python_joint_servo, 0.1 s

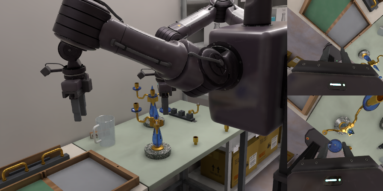R joints 116 12 -111 106 -70 20 -46, 419 -6 228, 2 -3 -100, 75 -67 3, 46. L joints 151 59 -143 108 -84 27 -16, 436 359 312, 0 -1 -100, 61 -79 0, 35. Torso joints 710. Base. Camera -337 789 638, 71 -64 -30, -68 -73 -6
right.servo_j([2.032, 0.214, -1.931, 1.842, -1.230, 0.342, -0.808])
right.gripper.move(0.046)
left.servo_j([2.630, 1.024, -2.504, 1.879, -1.465, 0.469, -0.273])
left.gripper.move(0.035)
torso.move(0.710)
base.move(0.000, 0.000, 0.000)

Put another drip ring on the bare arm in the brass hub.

right.servo_j([2.014, 0.116, -1.903, 1.768, -1.239, 0.345, -0.706])
right.gripper.move(0.042)
left.servo_j([2.631, 1.023, -2.503, 1.878, -1.467, 0.471, -0.274])
